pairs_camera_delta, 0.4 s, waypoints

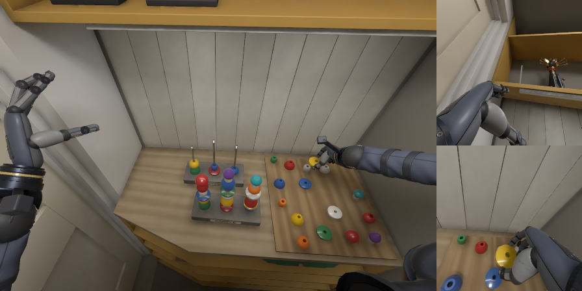R 403 66 808, -25 55 80, 50 -64 59, 30, tips 15 16 124, 15 78 125, 6 44 65, -10 41 58, -21 41 52. L -293 -82 394, 49 -62 62, 48 78 40, 96, tips 15 12 123, 21 -106 124, 4 -106 125, -13 -107 122, -28 -104 102. Camera 787, 0 -68 -73

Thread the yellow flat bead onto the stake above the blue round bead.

R: position x=-93 y=-35 z=-26 rotation rx=+0.0 ry=-7.5 rz=-7.8 grip=-15 thumb thumb_x=+1 thumb_y=+19 thumb_z=-3 index index_x=+2 index_y=-18 index_z=-3 middle middle_x=+1 middle_y=+1 middle_z=-2 ring ring_x=-1 ring_y=+1 ring_z=-1 little little_x=+0 little_y=+1 little_z=-1 | L: position x=+0 y=+0 z=+0 rotation rx=+0.0 ry=-0.1 rz=-0.1
